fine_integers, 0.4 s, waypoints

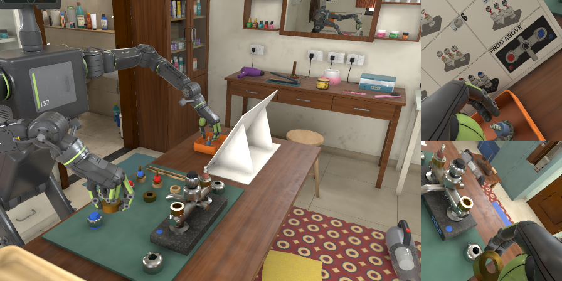R 566 -253 189, 1 1 -100, 86 52 1, 36, tips 15 21 124, 24 73 126, 7 72 125, -10 43 56, -22 42 51. L 431 497 60, -1 -1 -100, -100 2 1, 27, tips 15 -25 124, 24 -67 125, 6 -68 125, -10 -42 57, -22 -41 51. Base. Camera 1076 -746 652, -42 82 -40, 88 47 3
56616,-25311,18945,15409,27330,128,3646,1467,2085,12419,2412,7277,12554,660,7185,12533,-1013,4284,5569,-2194,4203,5107,43146,49670,5996,21864,-22360,5,2736,1490,-2526,12409,2403,-6728,12515,614,-6797,12498,-984,-4215,5712,-2231,-4148,5133,0,0,0

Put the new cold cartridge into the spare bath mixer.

56551,-25343,19015,15409,27323,132,2113,1751,4594,11712,2251,5888,12253,620,5992,12142,-1064,4245,5590,-2158,4200,5114,43401,45239,10998,21246,-23019,-65,5274,1490,-1286,12412,2400,-8091,12505,610,-8114,12491,-980,-4037,6417,-2159,-3934,5632,3,3,-4
